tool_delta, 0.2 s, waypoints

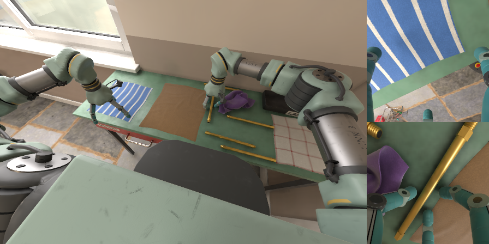R 145 492 443, 0 100 0, -96 0 27, 39, tips 0 -28 147, 24 14 146, -24 14 146. L -335 456 362, 0 100 0, 96 0 -28, 142, tips 0 82 147, 71 -41 147, -71 -41 147. Base. Head 16 56. Camera 1247, 0 83 56, 100 0 0

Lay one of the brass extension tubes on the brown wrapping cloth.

R500500500500500500491t500505500i496498500m504498500 L500500500 B500500500
